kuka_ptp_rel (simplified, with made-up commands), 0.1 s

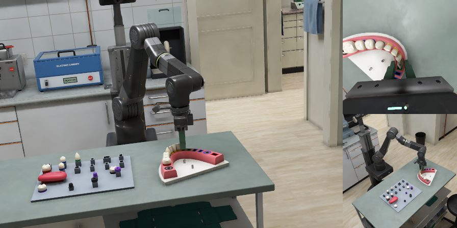R joints -26 41 65 0 74 124, 605 199 945, 0 0 -100, -99 12 0, 25. Torso joints 377. Base. Camera 2191 45 1567, -95 7 -30, 10 99 -8

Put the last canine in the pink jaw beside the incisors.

PTP_REL {A1 0.16, A2 -0.61, A3 -0.78, A4 -0.01, A5 1.39, A6 -0.15}
